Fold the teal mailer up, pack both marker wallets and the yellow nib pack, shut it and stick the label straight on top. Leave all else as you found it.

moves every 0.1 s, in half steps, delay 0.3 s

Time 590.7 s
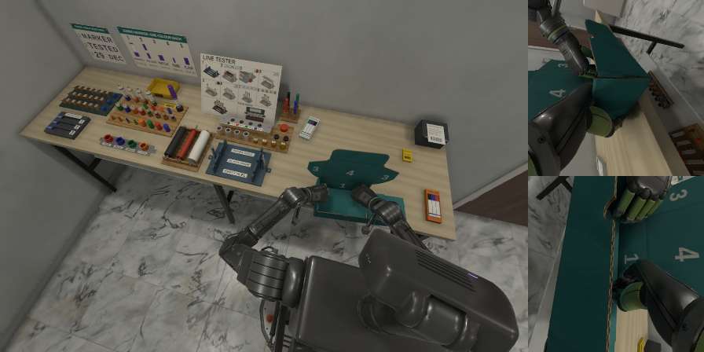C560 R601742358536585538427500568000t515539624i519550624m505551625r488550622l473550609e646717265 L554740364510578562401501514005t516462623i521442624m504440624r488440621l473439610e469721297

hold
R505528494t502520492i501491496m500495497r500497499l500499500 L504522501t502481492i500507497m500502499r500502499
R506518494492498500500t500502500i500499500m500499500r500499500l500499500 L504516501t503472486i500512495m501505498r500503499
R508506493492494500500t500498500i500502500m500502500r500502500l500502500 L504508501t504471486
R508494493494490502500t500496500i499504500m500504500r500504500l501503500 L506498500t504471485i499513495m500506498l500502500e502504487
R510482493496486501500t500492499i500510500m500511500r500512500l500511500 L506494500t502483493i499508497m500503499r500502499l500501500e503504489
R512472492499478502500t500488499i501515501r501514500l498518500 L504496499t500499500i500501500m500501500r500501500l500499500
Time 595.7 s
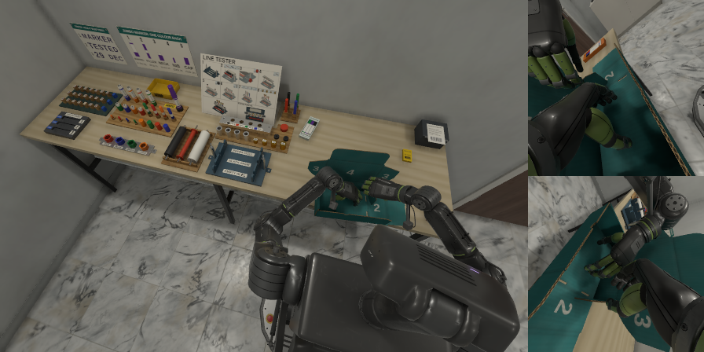C560 R607721355515588546404501529026t515526624i521567626m504567625r488568622l473570610e663700269 L583740352502600502400502508084t515503624i521404625m504404625r487403622l472403606e499717316

L490498474499506498500
L490498474500506500500
L492498473500506500500
L492498473500506500500
L490498474500508500500
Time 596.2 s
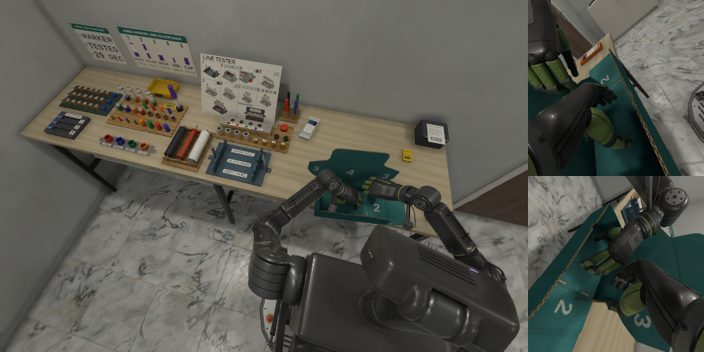C560 R607721355515588546404501529026t515526624i521567626m504567625r488568622l473570610e663700269 L582740347503600501401502511084t515503624i521404625m504404625r487403622l472403606e498717316

L490498474500508500500
L492500473500506500500
L492498475500506500500
L493498483
L496498495t500493500i500505500m500505500r500506500l500504502
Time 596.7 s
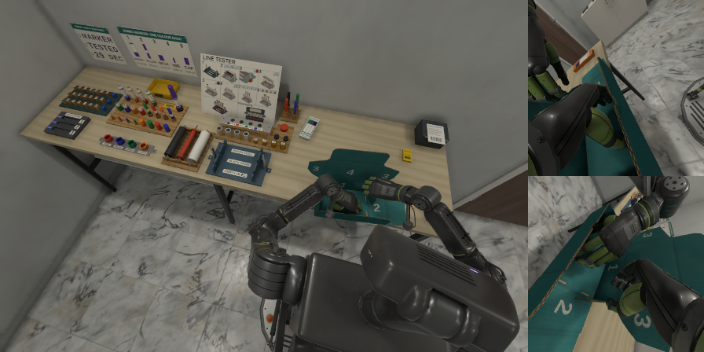C560 R607721355515588546404501529026t515526624i521567626m504567625r488568622l473570610e663700269 L580740340502600501402502518084t515503624i521404625m504404625r487403622l472403606e495719313

L496498516504502499500r500510500
L493496531510502497500t500493500i500505500m500505500r500505500l500504502
L491494538513502496500t500494500i500505500m500505500r500504500l500504501
L491492540513504496500t500497500i500501500m500501500r500502500l500504501
L491494540513504496500t500491500i500504500m500502500
